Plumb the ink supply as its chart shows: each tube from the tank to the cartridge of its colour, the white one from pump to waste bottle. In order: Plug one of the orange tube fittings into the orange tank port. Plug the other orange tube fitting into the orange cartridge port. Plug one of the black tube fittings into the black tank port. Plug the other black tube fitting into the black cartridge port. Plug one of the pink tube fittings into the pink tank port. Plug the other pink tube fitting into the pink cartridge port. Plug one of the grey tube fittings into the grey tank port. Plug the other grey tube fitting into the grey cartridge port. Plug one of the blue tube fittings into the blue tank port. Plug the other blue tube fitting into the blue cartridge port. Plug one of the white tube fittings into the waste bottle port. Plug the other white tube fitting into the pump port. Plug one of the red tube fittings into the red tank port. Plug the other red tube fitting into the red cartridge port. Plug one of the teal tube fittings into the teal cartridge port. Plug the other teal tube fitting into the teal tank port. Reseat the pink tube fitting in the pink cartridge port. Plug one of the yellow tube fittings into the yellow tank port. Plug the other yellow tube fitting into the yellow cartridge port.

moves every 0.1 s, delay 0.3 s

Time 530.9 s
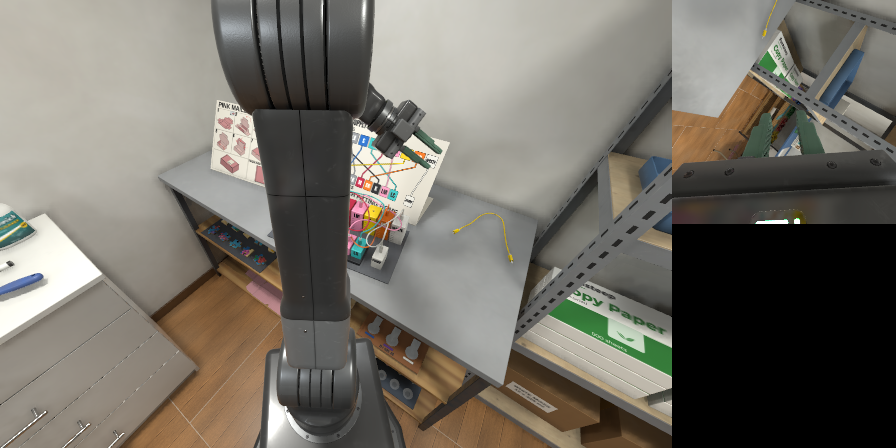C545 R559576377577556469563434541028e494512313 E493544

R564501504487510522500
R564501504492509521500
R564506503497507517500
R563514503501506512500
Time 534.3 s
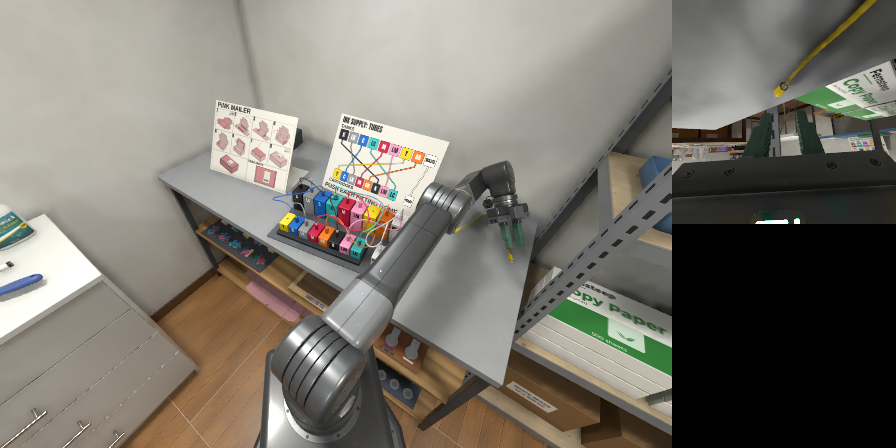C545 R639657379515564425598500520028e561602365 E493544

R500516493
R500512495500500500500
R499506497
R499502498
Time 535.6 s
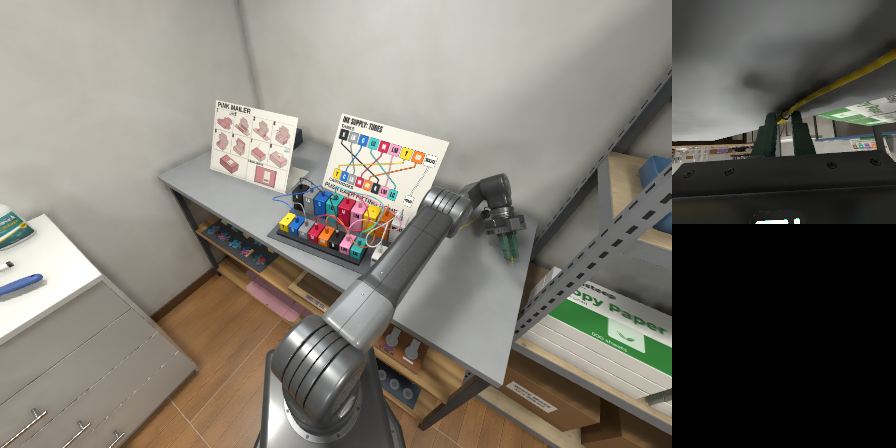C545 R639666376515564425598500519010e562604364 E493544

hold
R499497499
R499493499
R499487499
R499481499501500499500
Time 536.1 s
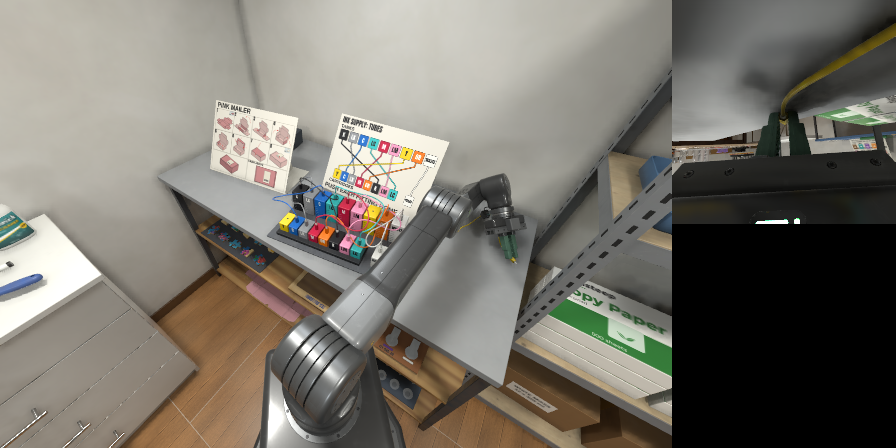C545 R639666376515564425598500519010e562604364 E493544

R499474500502500498500
R498469501502500498500
R498462502502500498500
R498456502503500497500
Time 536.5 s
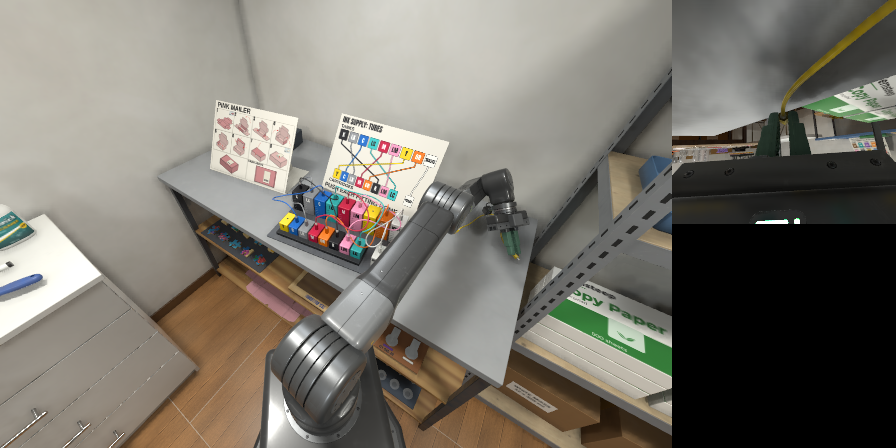C545 R639660376515564425598499519010e562601364 E493544

R498448502505500496500
R498443502506501494500
R498437503508504491500
R498434504511506488500
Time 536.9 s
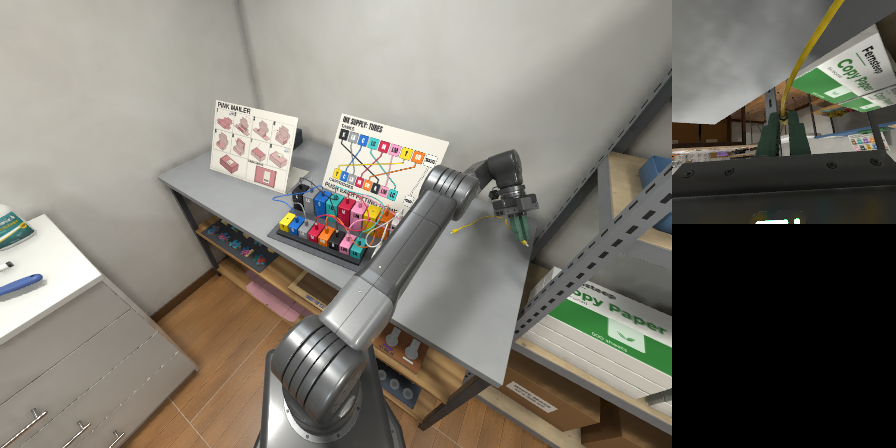C545 R639644378518567428598494519010e560589362 E493544

R497433505514509485500
R497434505515511483500
R498436505517515482500
R498438504519518480500
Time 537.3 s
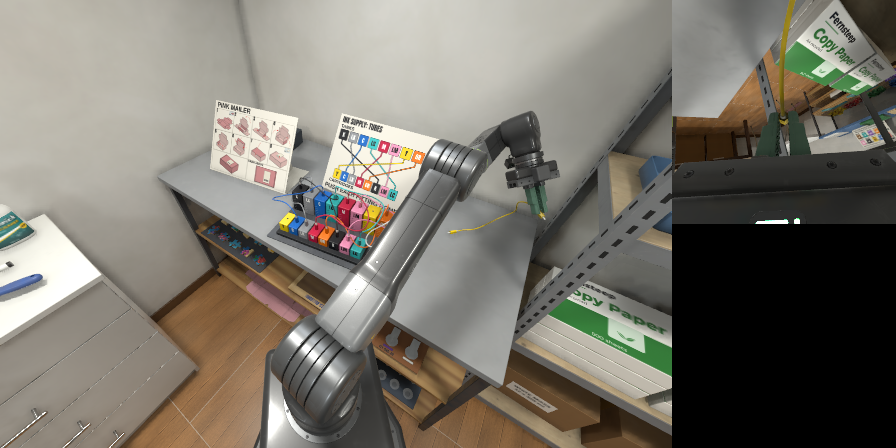C545 R638614380525574438596474508010e554567357 E493544

R496440503522521479500
R493443502524524479500
R489448500525529480500
R485454498525532481500
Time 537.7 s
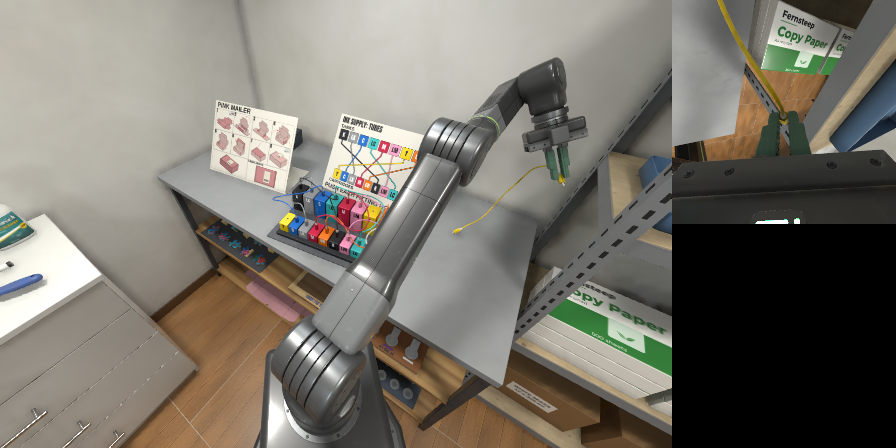C545 R638587382534581451583450474010e549556352 E493544

R479461495524535484500
R474467491523537486500
R469475488521539488500
R463481486520541490500
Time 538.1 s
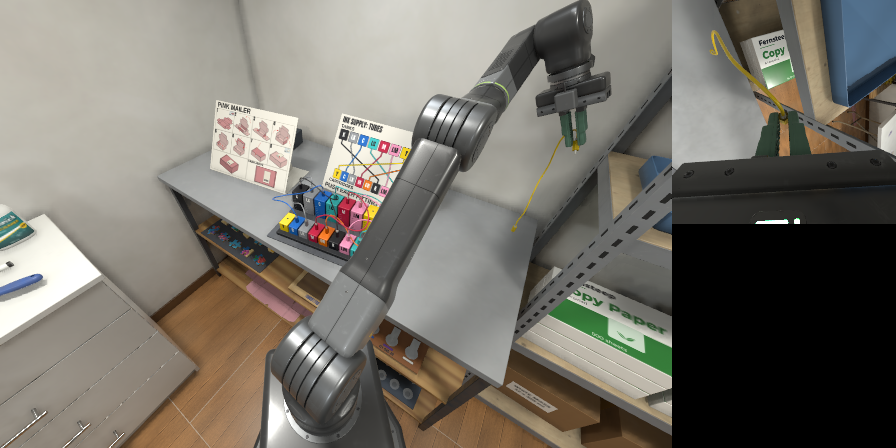C545 R632568382538585464544450425010e543544346 E493544

R457487483518542491500
R451493480515542492500
R446499477512542494500
R444503475510541495500
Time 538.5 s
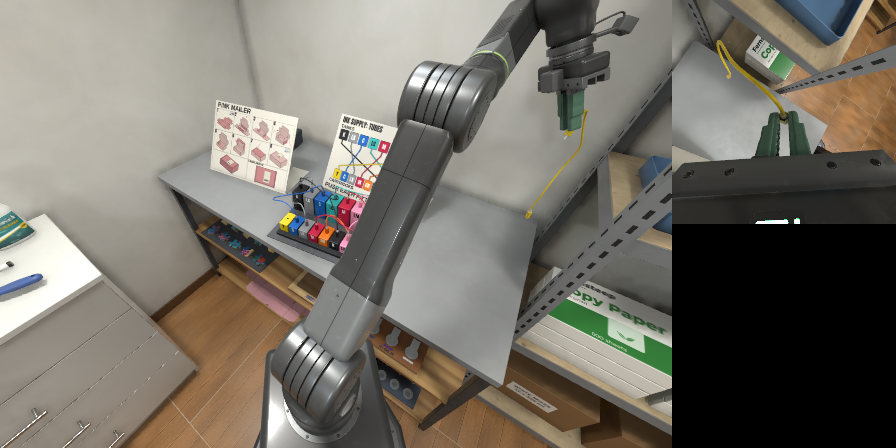C545 R619560378534589468492469405010e535534339 E493544

R445507476507537495500
R448509477505533495500
R453510479503529495500
R458509481502525495500
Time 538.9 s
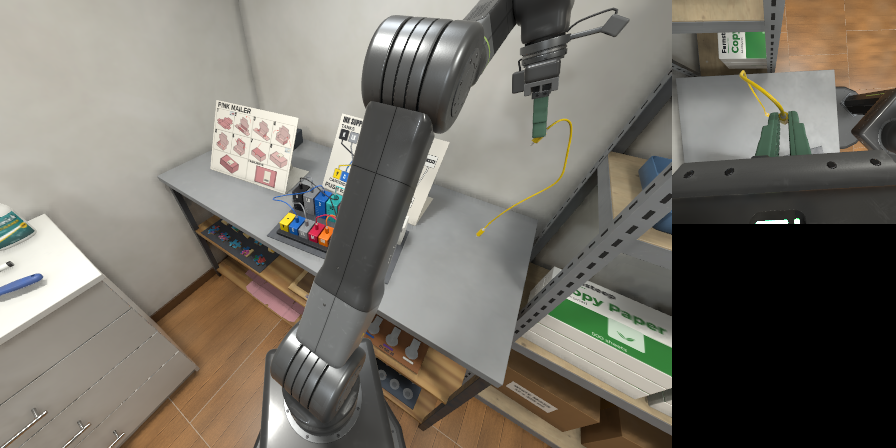C545 R597560369523591466437488424010e521521326 E493544

R464508484501520496500
R469506487501516497500
R476504489500511498500
R482503492500507498500
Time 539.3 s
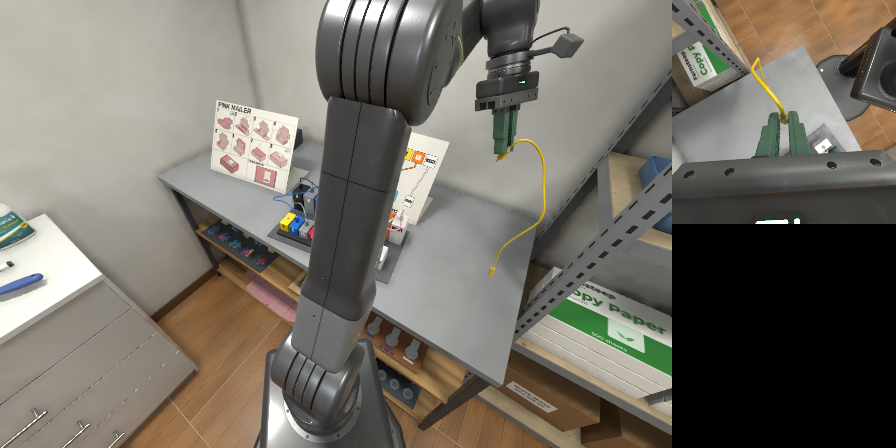C545 R578565361516591462411497454010e509514315 E493544

R488503495500504499500
R492501497500503500500
R496500498
hold
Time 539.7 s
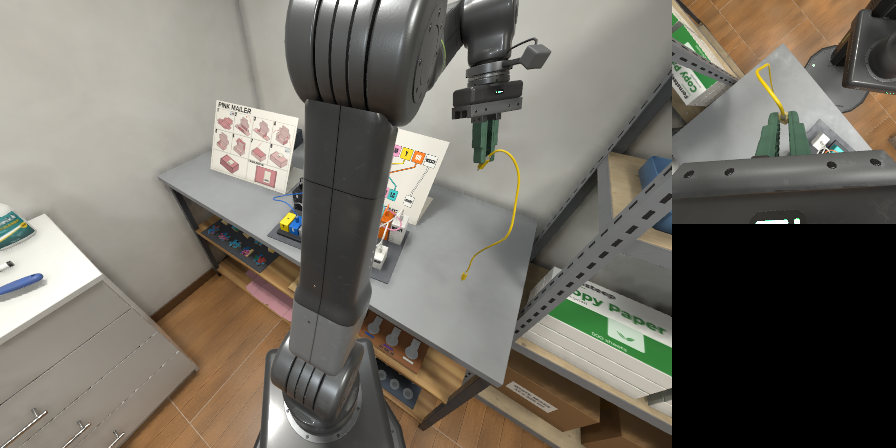C545 R568567357514591460405500468010e504511309 E493544

hold
hold
hold
hold
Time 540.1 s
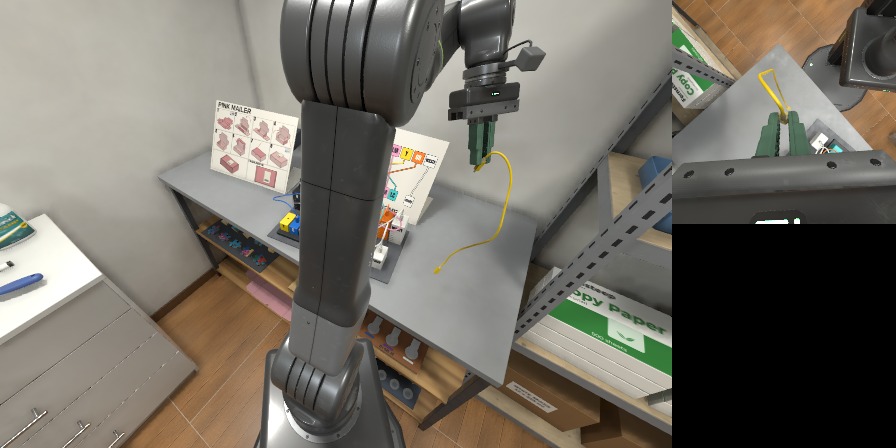C545 R568567357513591460405500470010e503511308 E493544

R499500500
hold
hold
hold
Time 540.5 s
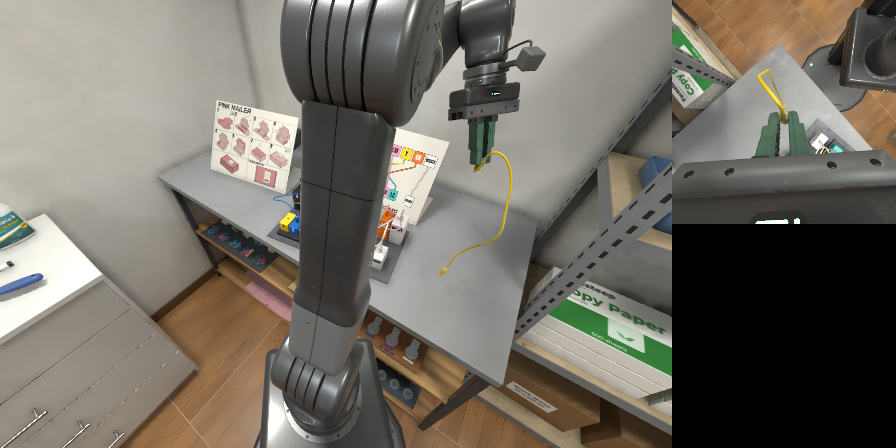C545 R568567357513591460405500470010e503511308 E493544

hold
hold
hold
hold
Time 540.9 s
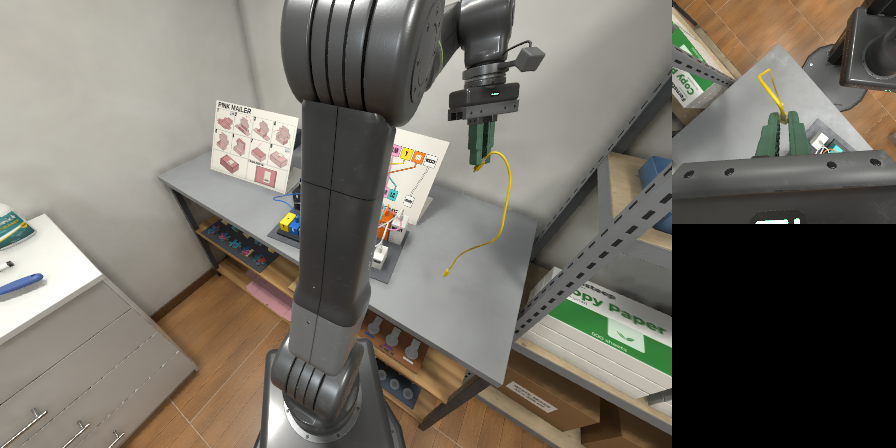C545 R568567357513591460405500470010e503511308 E493544

hold
hold
hold
hold
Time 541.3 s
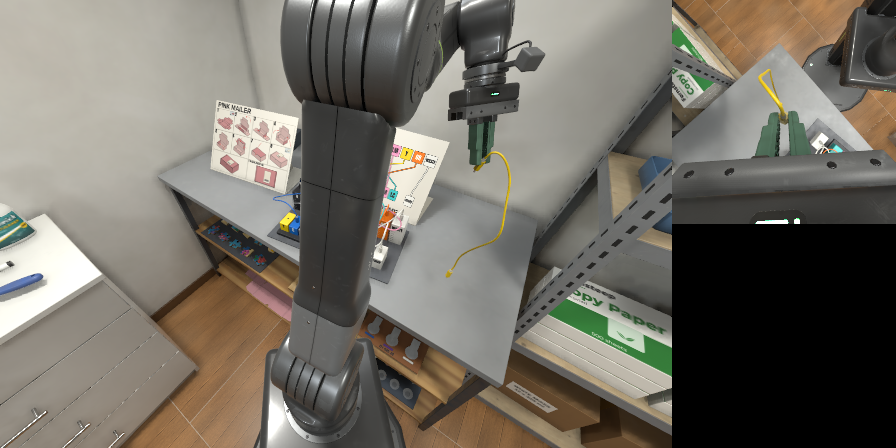C545 R568567357513591460405500470010e503511308 E493544

hold
hold
hold
hold
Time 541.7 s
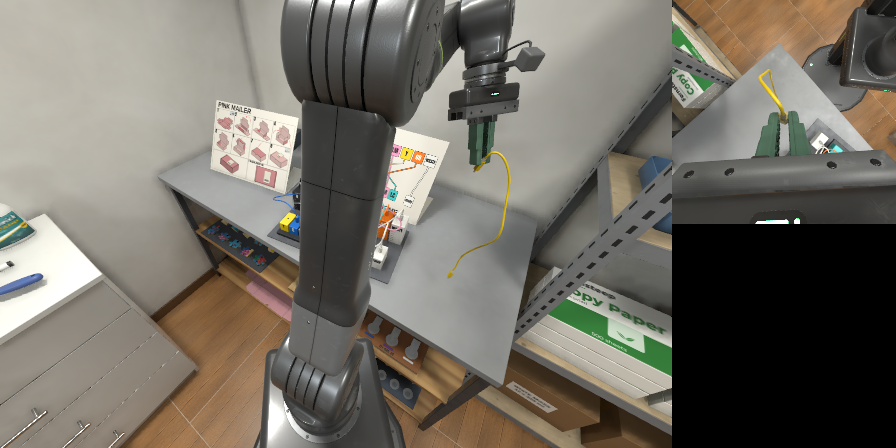C545 R568567357513591460405500470010e503511308 E493544

hold
hold
hold
hold
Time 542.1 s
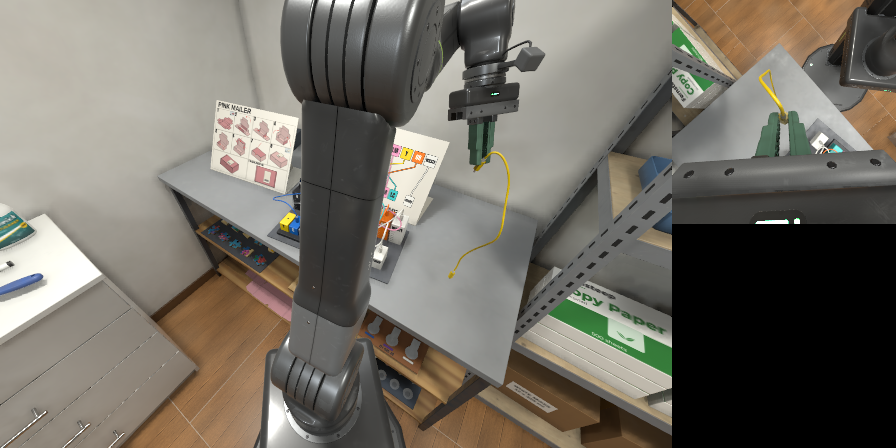C545 R568567357513591460405500470010e503511308 E493544

hold
hold
R497504498
R495511498
R491522497
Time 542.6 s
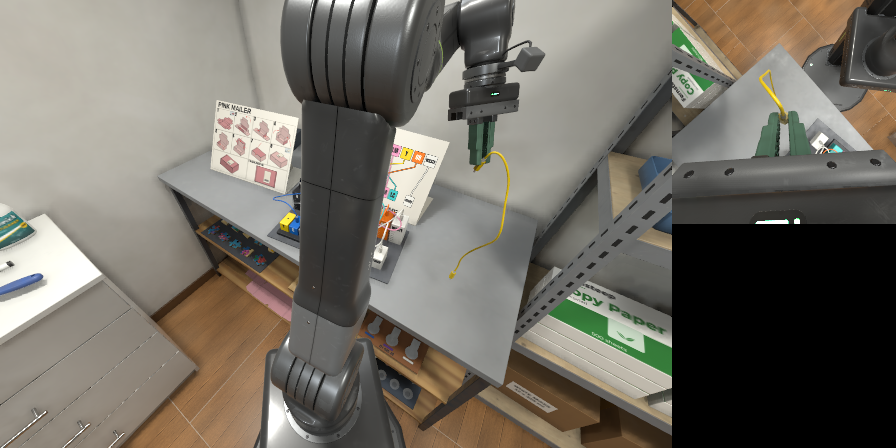C545 R568567357513591460405500470010e503511308 E493544

R487532498
R485543503497499500500
R484549512495499501500
R481545527493498502500
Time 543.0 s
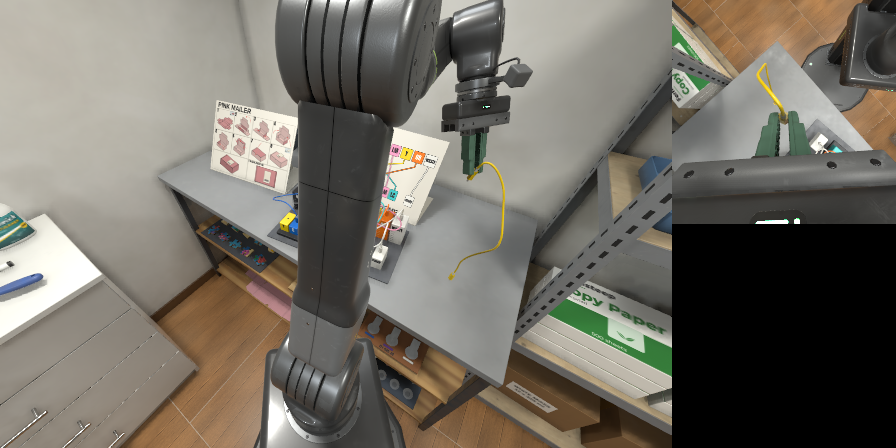C545 R564576356513591459405500469010e502511307 E493544

R477536539493496501500
R474529547495496500500
R473526549497498499500
R472525549497499498500
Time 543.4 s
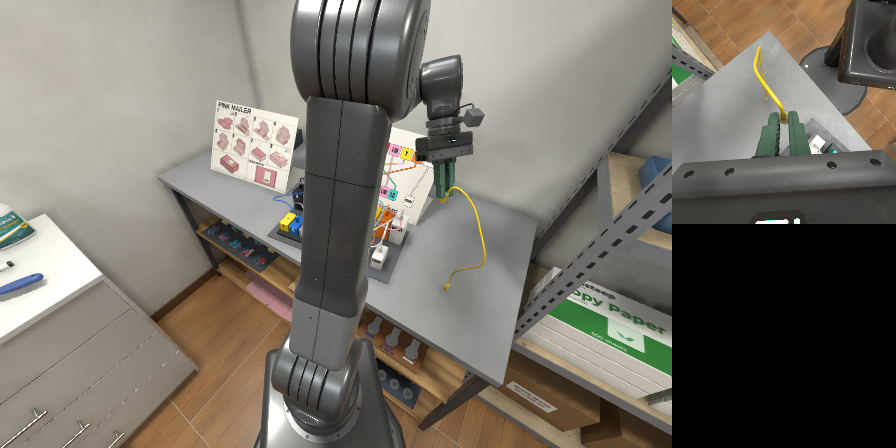C545 R558593364512587452406495467010e504513316 E493544

R472526548497500497500
R472528547498501496500
R473530545499501496500
R473532544500501496500
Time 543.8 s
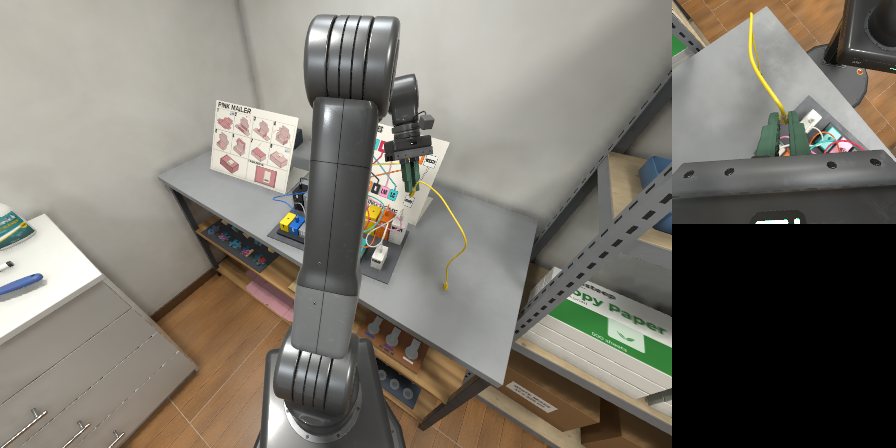C545 R547605386516583447407495464010e503521335 E493544

R474534543500502496500
R476538539499502496500
R480540532498502497500
R490537513496502498500
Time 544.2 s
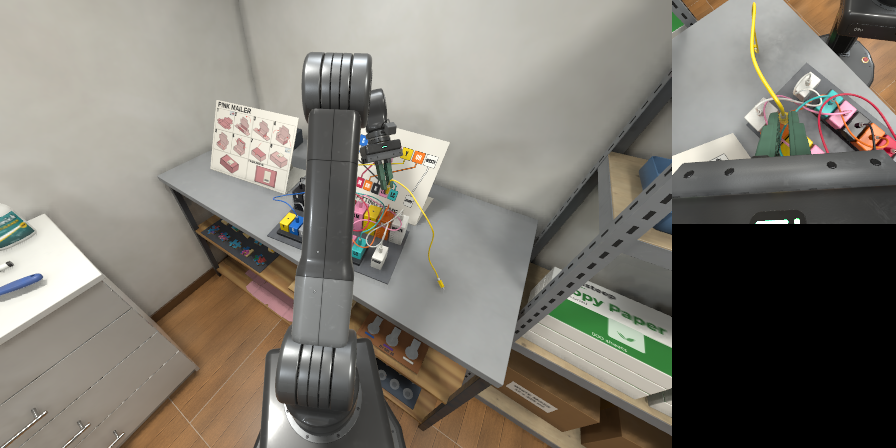C545 R535620408520581445406501467010e498537358 E493544

R500531494494503499500
R505518486496502500500
R505507487498501500500
R502501491
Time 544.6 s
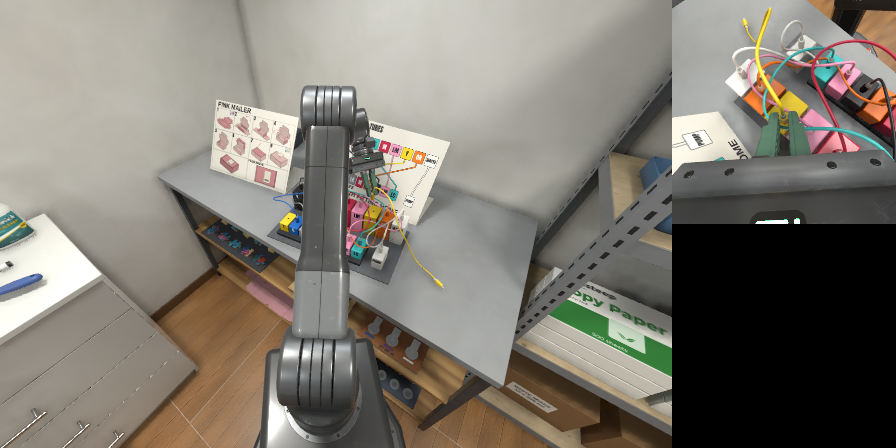C545 R530636414521576439405502470010e496550370 E493544

hold
hold
R500499499
hold
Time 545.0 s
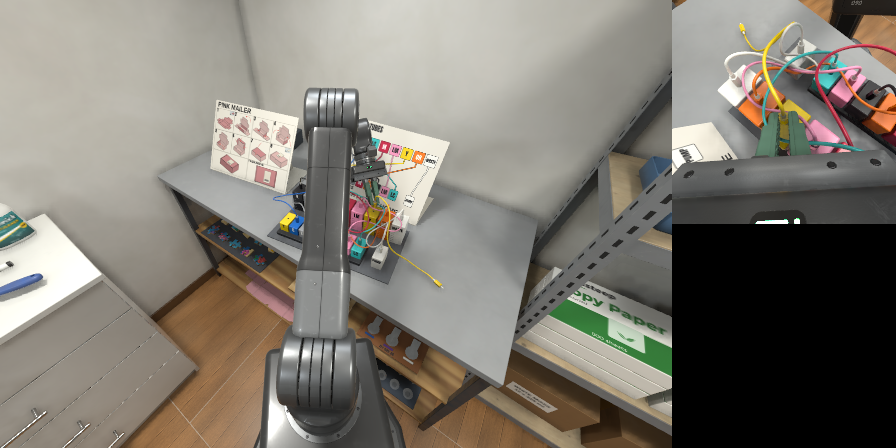C545 R531638411521575437404501470010e497550370 E493544

hold
R501499498
hold
hold
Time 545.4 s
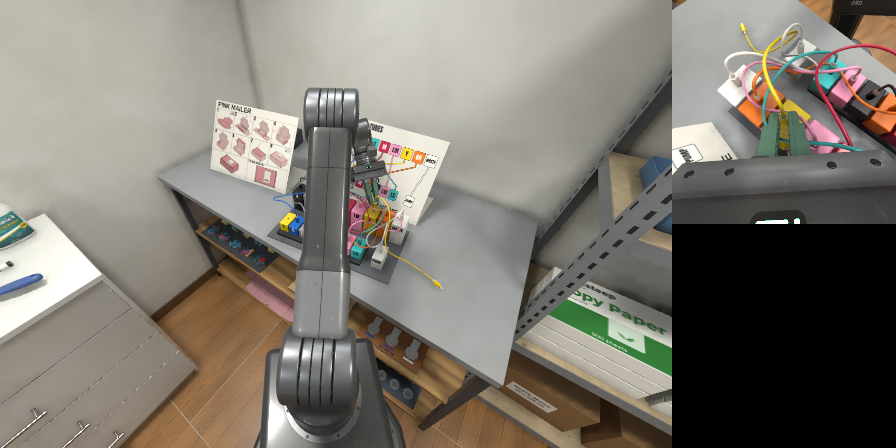C545 R531638411521575437404501470010e497550370 E493544

hold
hold
hold
hold
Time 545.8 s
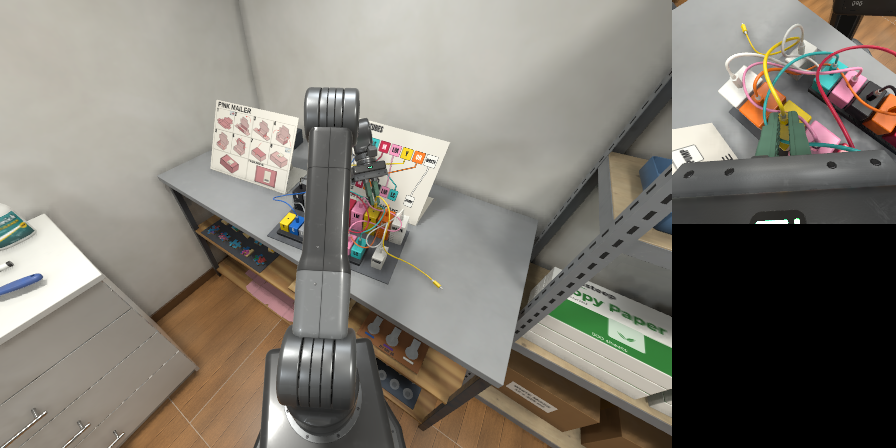C545 R531638411521575437404501470010e497550370 E493544

hold
hold
hold
hold
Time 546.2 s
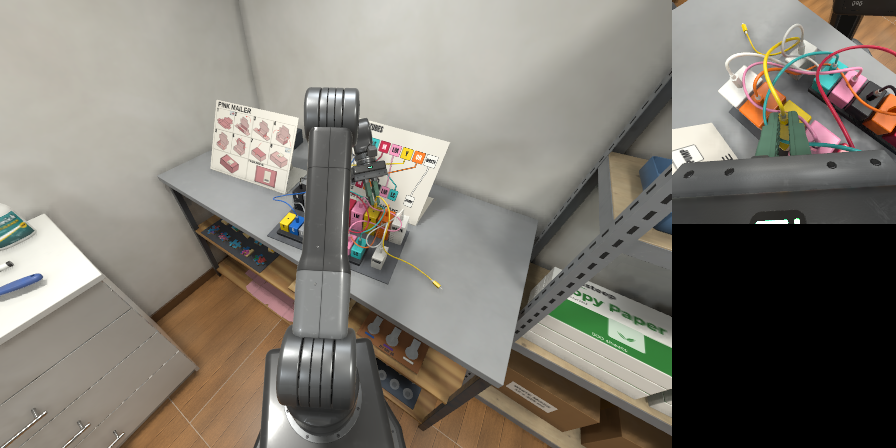C545 R531638411521575437404501470010e497550370 E493544

hold
hold
hold
hold
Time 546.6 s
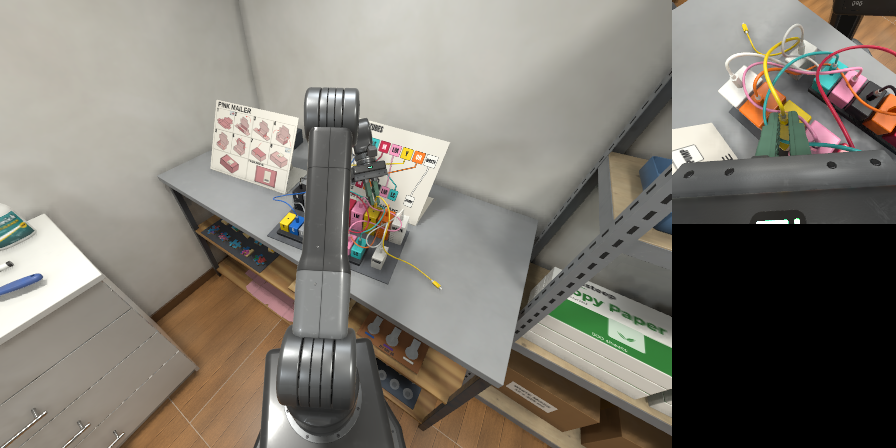C545 R531638411521575437404501470010e497550370 E493544

hold
hold
hold
hold
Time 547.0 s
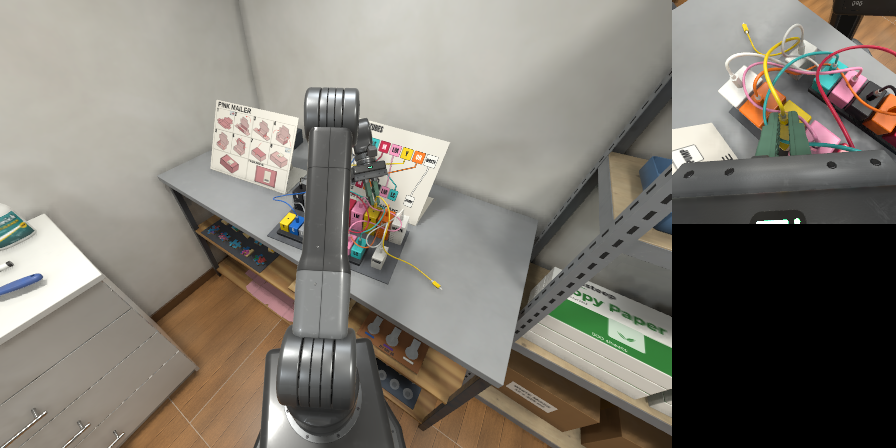C545 R531638411521575437404501470010e497550370 E493544

hold
hold
hold
hold
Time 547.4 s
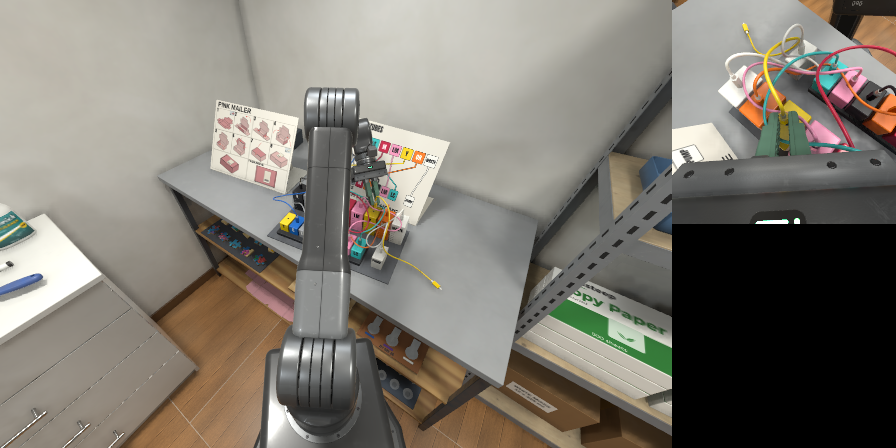C545 R531638411521575437404501470010e497550370 E493544

hold
hold
hold
hold
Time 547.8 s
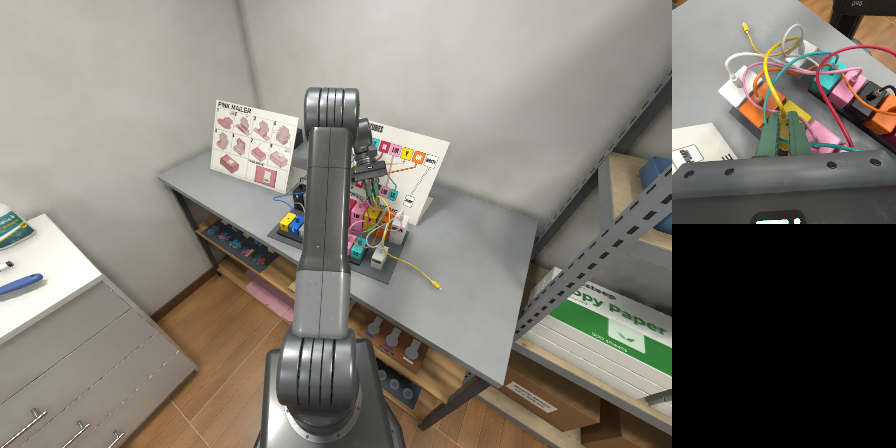C545 R531638411521575437404501470010e497550370 E493544

R499501499
R498503499501500500500
R499506499
R500507499
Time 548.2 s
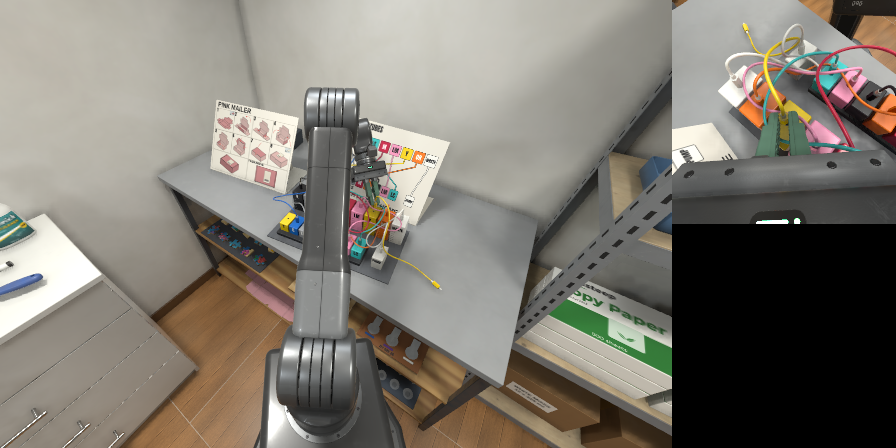C545 R531638411521575437404501470010e497550370 E493544

R500509499
R500511499
R500511499
R501511499
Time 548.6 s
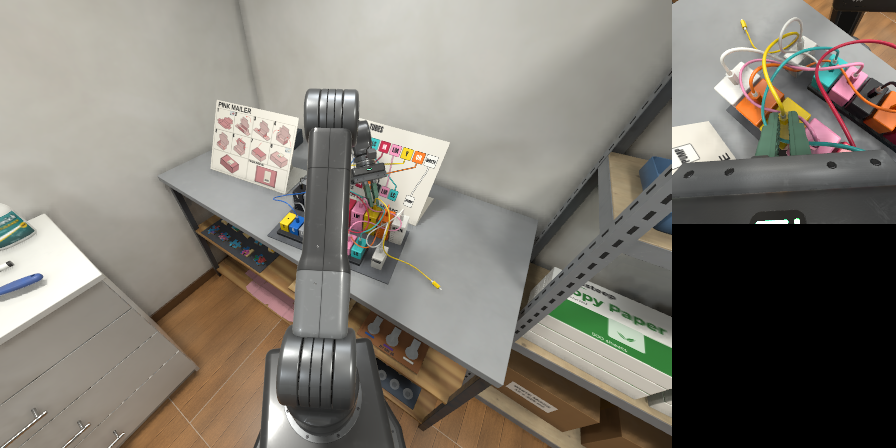C545 R531640411520575438404501471010e497551370 E493544

hold
R501506499502500501500
R501503499
R501499499
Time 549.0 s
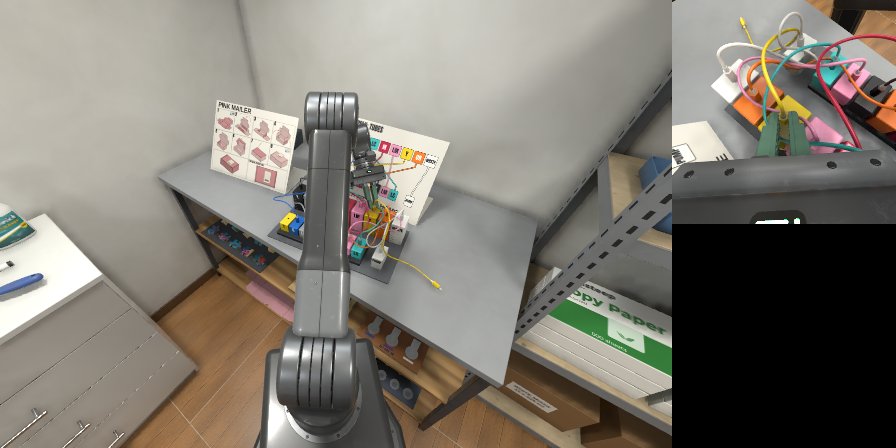C545 R531642412521575437404501471010e497552372 E493544

hold
hold
R500498499501500500511
hold
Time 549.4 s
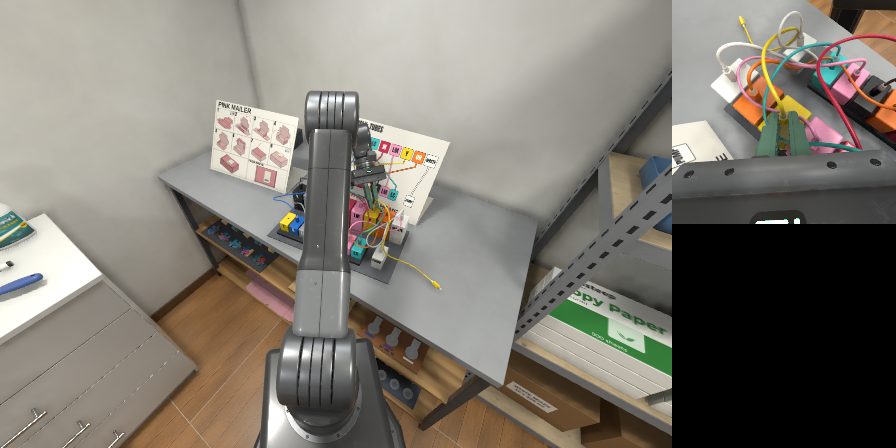C545 R531642411520575437404501471010e497552371 E493544

hold
R500499499
hold
R499495502
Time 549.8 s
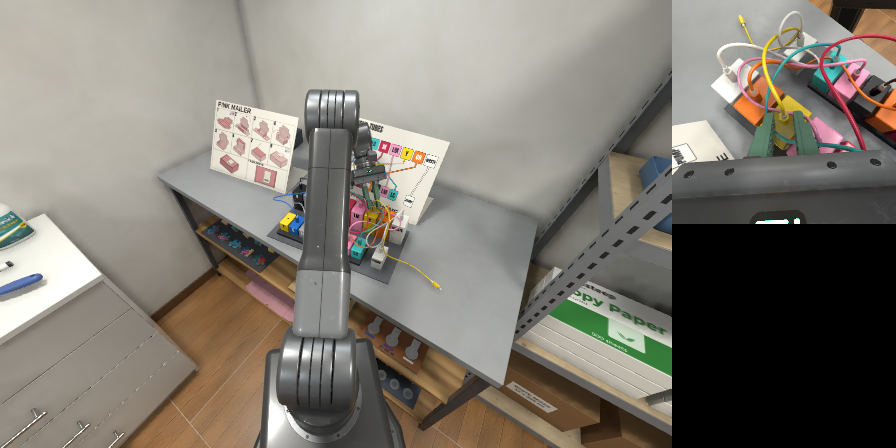C545 R531642411520576438404501471021e497551370 E493544

R497488505500499500507
R497477507502496501500
R497466507504492504500
R500453503506484508500
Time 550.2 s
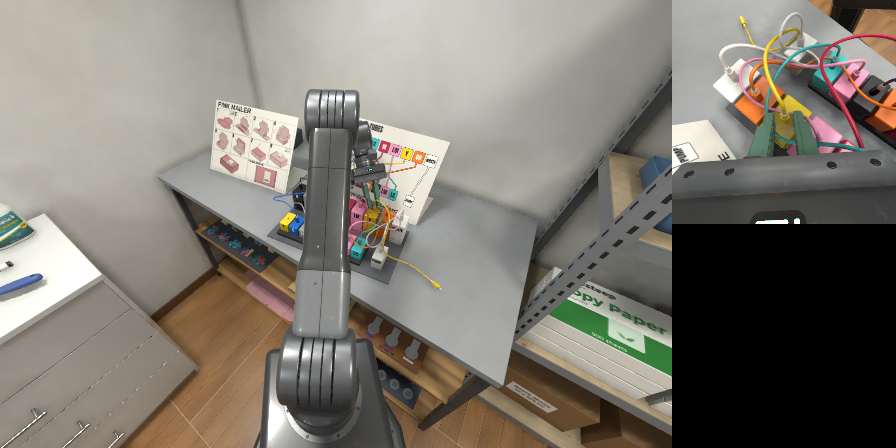C545 R531639412520576438405501470028e497551370 E493544

R503444498507476511500
R506439492507469512500
R508440487506465512500
R513443480504461512500
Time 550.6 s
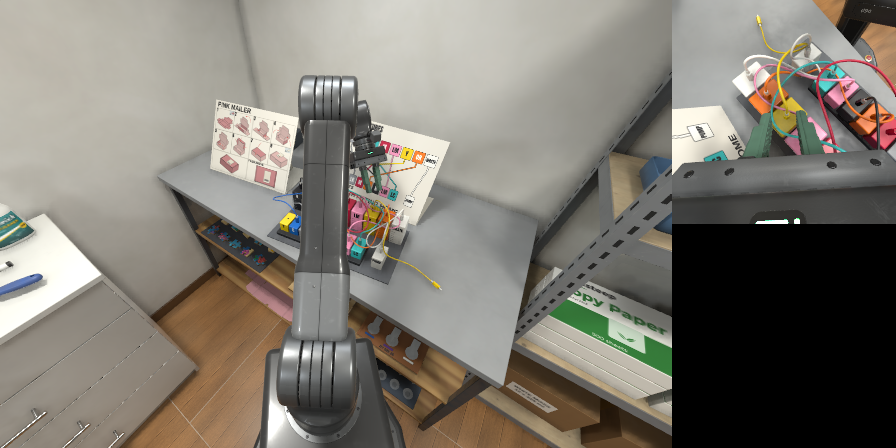C545 R531624414523582447411496454028e496544364 E493544

R518449472501458511500
R526461462496457509500
R531473454491456507500
R534487450487455507500
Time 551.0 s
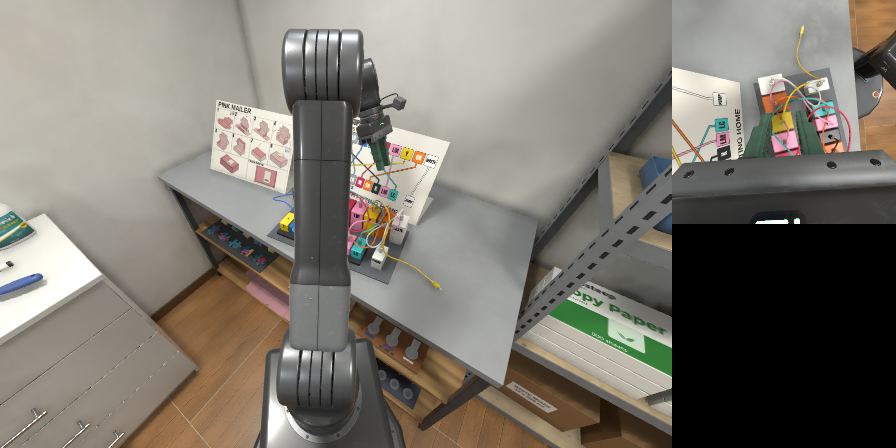C545 R536597406531591471456487411028e495521337 E493544

R534499449484455507500
R532512452480456507500
R529523457477457508500
R523535466475459509500
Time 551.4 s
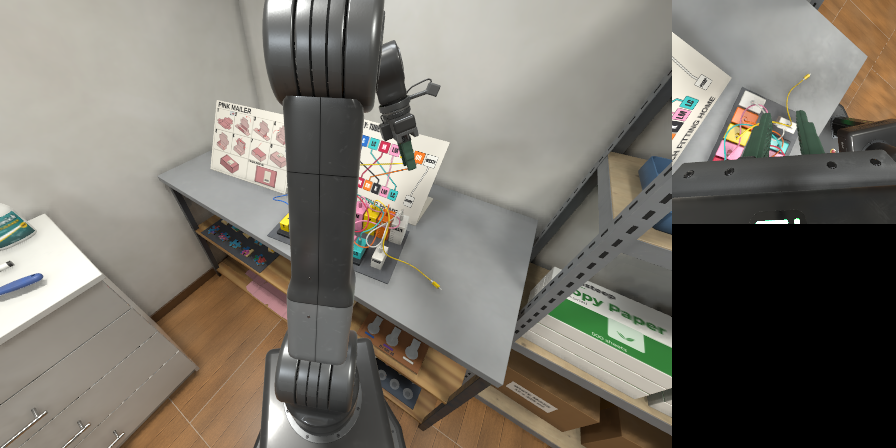C545 R548590389536591479513473405028e496514320 E493544

R517542475474460511500
R511547483474461512500
R508550487474461513500
R506553490474462515500
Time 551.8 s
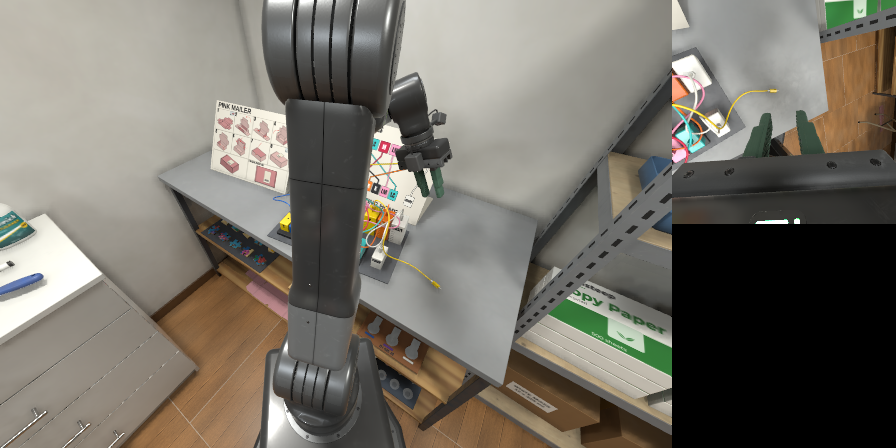C545 R559602372539588473568452444028e499512313 E493544

R505555492474463516500
R505558492475466517500
R505558490476470518500
R505551491480477515500
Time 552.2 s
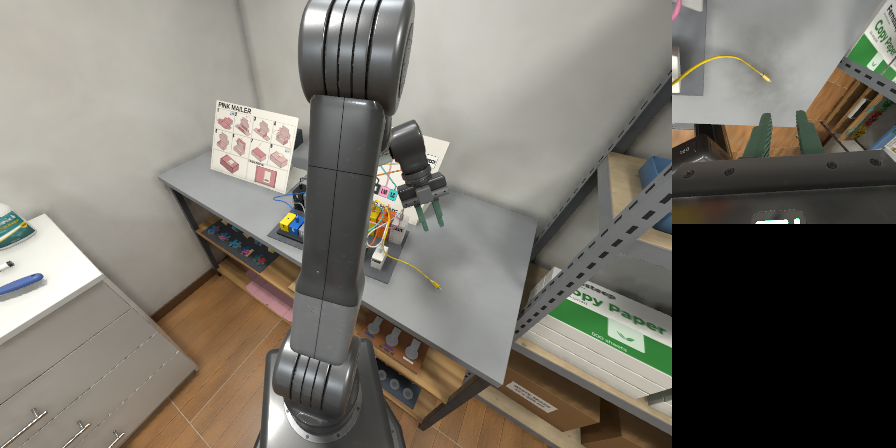C545 R563627367539583461592465516028e505519329 E493544

R505541492486484512500
R503527493492491507500
R502516495
R500507497
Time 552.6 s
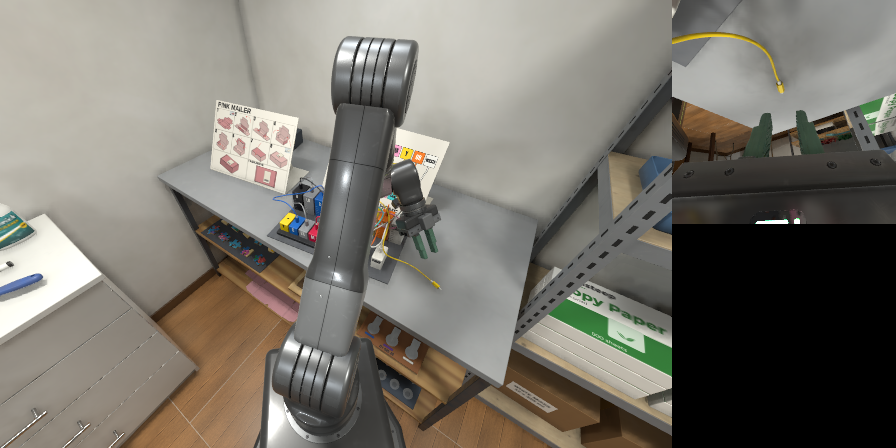C545 R565647363537579451585493552028e511528343 E493544

R500502498500500500500
hold
hold
hold
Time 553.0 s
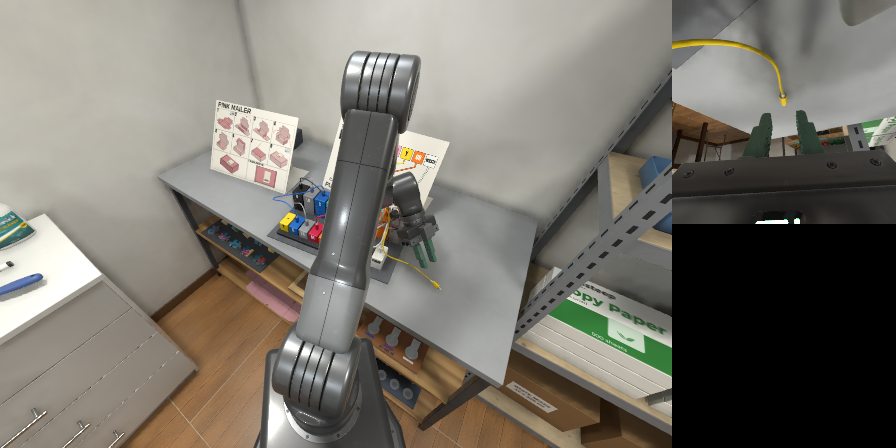C545 R566653362536578449582500557028e515533349 E493544

hold
hold
R498499500
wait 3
R501502497
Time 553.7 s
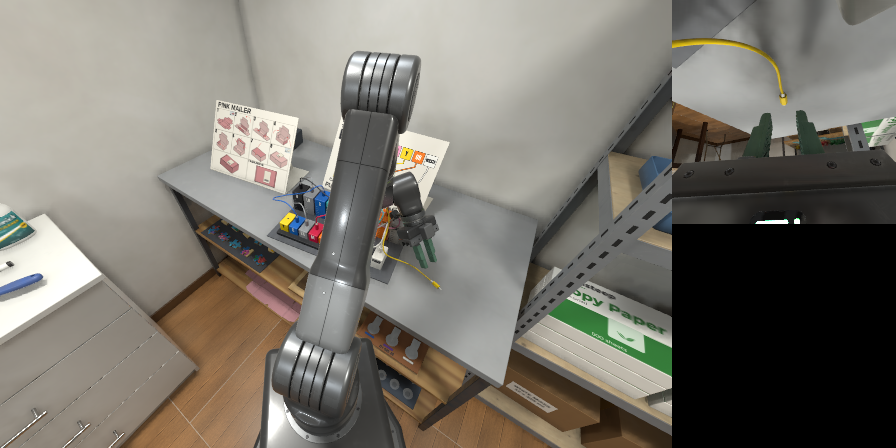C545 R566653362536578449582500557028e515533349 E493544

R503507494
R506514489
R509519486501499500500
R510522484
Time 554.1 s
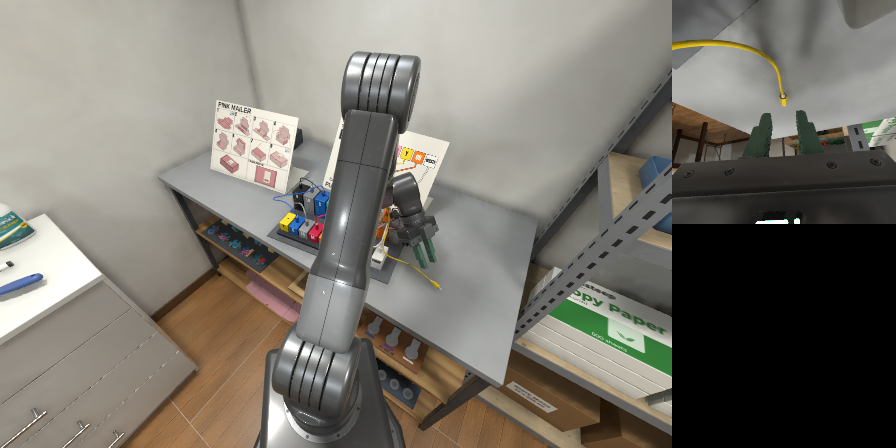C545 R566654362536578449582500557028e515533349 E493544

R510522484
R507516488500501500500
R504510492
hold
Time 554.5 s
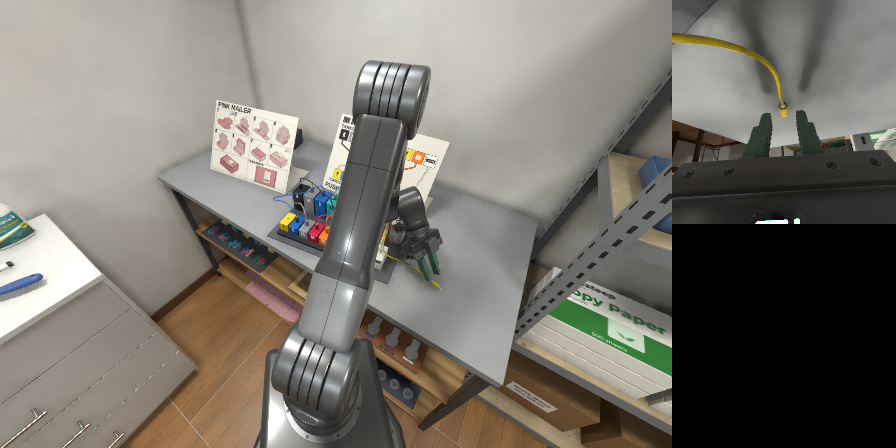C545 R571664355536578449582500557028e521537352 E493544

R500501498
hold
R500500499500499500472
hold
R500500498500500500500
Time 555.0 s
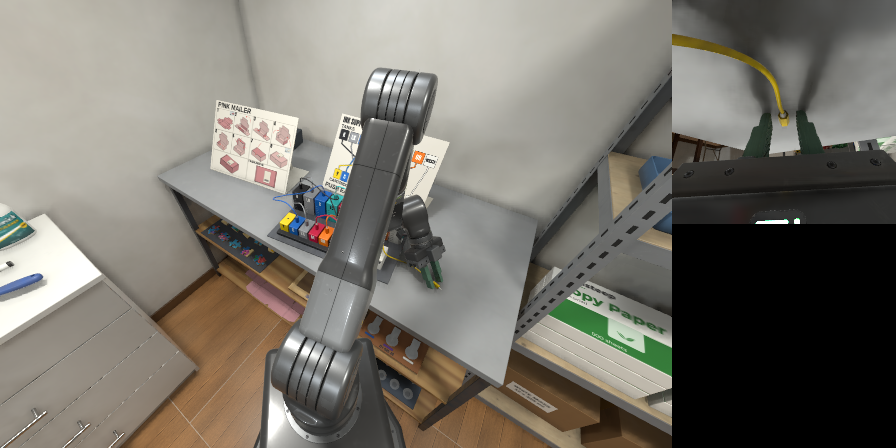C545 R572666353535578449582500557028e523539353 E493544

hold
hold
hold
R499494499
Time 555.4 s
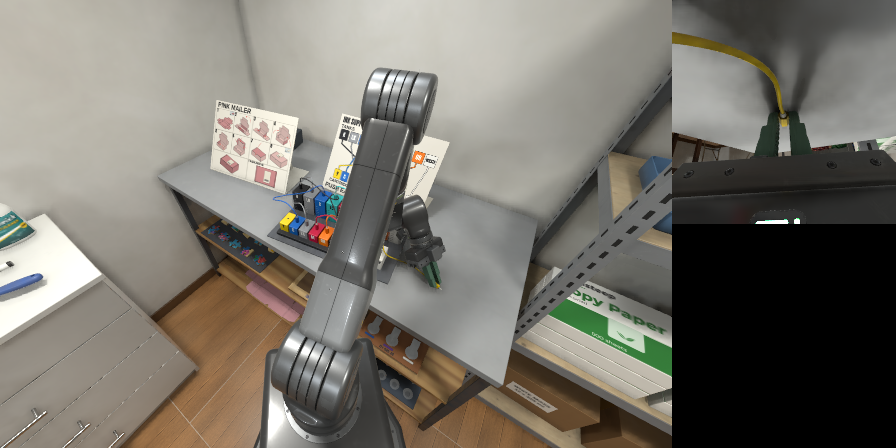C545 R572666353535578449582500557011e523539353 E493544

R499486499
R495473500502499499500
R490462500505498498500
R482450500508496497500
R477443501510494496500
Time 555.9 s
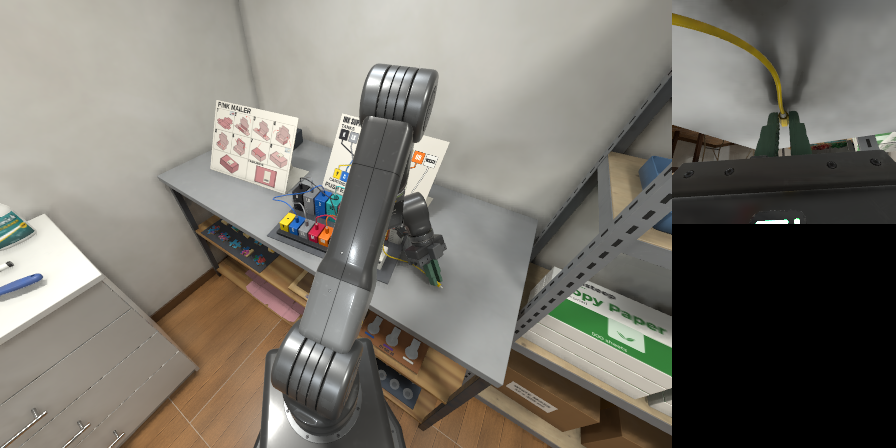C545 R571661353536579450582499557011e521535349 E493544

R474440501512492495500
R473440501513491495500
R472441502515491496500
R471441503517491496500
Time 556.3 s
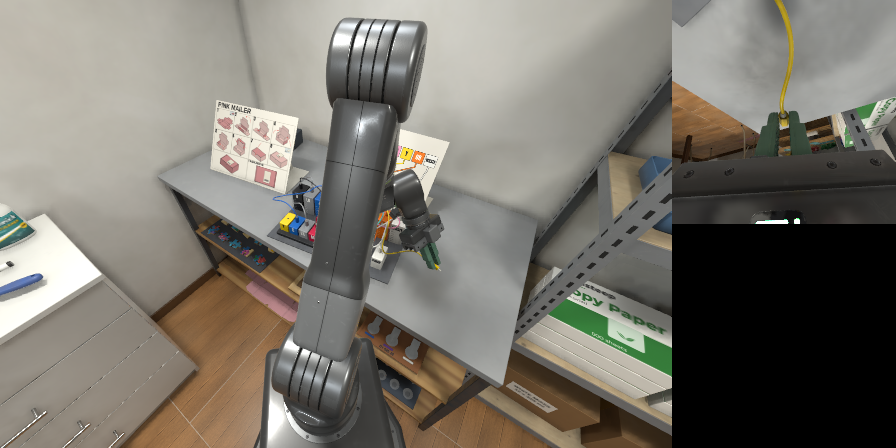C545 R563638354545583465576486563011e506518327 E493544

R467444505518489497500
R462448508518487497500
R455456514518487498500
R448465519518489500500
